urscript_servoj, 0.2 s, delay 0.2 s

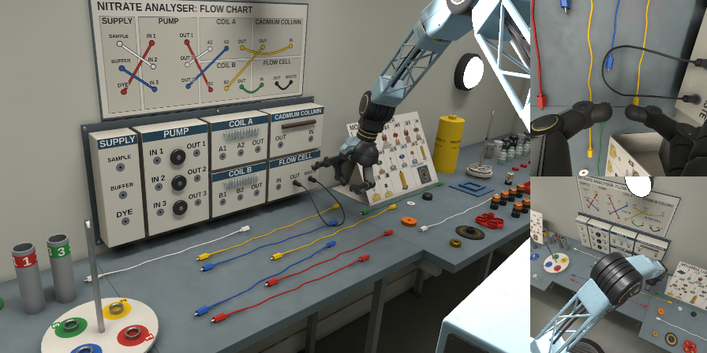R joints 36 49 7 89 8 33 -37, 754 -381 119, 22 5 -97, 98 -3 22, 16, tips 0 -21 158, 30 125 157, 0 19 160, -30 125 157. Torso joints 522. Base. Camera 13 701 652, 67 -65 -37, -68 -73 3
servoj([0.6357, 0.8521, 0.1164, 1.5532, 0.1316, 0.5819, -0.6472])
rq_move(228)
set_thumb([0.000, -0.021, 0.158])
set_index([0.030, 0.125, 0.157])
set_middle([0.000, 0.019, 0.160])
set_ring([-0.030, 0.125, 0.157])
set_torso([0.522])
set_base([0.000, 0.000, 0.0000])

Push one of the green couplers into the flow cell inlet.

servoj([0.5590, 0.8636, -0.0380, 1.5264, 0.3126, 0.6594, -0.1649])
set_index([0.030, 0.125, 0.156])
set_middle([0.000, 0.018, 0.161])
set_ring([-0.030, 0.124, 0.158])
set_base([0.000, 0.000, 0.0003])
